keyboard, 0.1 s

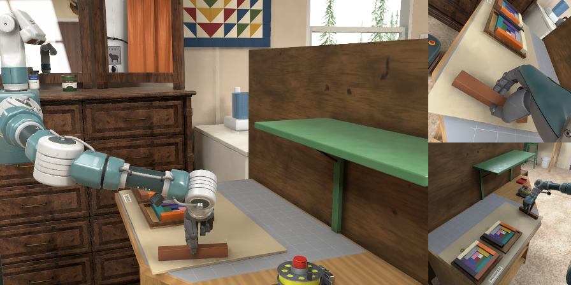R -60 475 1065, -1 100 7, -11 -7 99, 23, tips 15 27 124, 24 65 126, 7 65 126, -10 40 66, -21 39 59. Base. Camera 517, 0 19 98, 100 1 0

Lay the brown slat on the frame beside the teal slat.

> x17 thumb 1 6 -1 index -1 -3 -1 middle 0 -3 -1 ring 0 0 -1 little 0 0 -2
